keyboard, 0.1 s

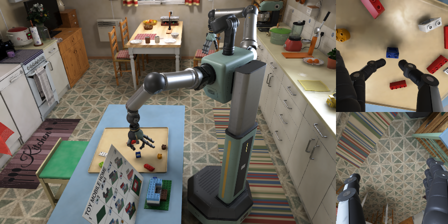R 345 717 1994, 0 100 0, -76 0 -65, 126, tips 0 -75 145, 23 74 147, 0 74 147, -23 74 147. L -223 1026 1130, 0 100 1, -98 1 -18, 25, tips 0 22 145, 23 -100 132, 0 -20 147, -23 -102 129. Base. Camera 1112, -2 56 83, 100 3 0

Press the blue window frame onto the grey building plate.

L> f7
